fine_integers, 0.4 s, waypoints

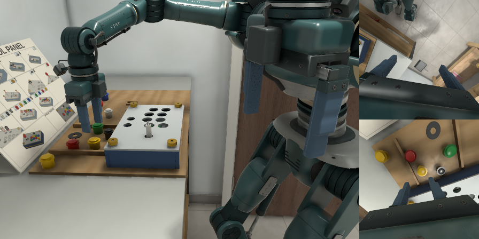R 555 -147 95, 0 0 -100, -55 -84 0, 49. L 335 289 256, 0 0 -100, 0 100 0, 110. Base. Camera 546 537 401, -29 -86 -42, -95 32 -1
55506,-14733,9535,-30093,8937,5,4901,33481,28944,25573,3,31414,-7,11000,0,0,0

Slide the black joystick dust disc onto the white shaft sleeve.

60431,-24737,5678,-30292,8473,30,4901,33486,28946,25569,1,31416,-4,11000,2,2,0
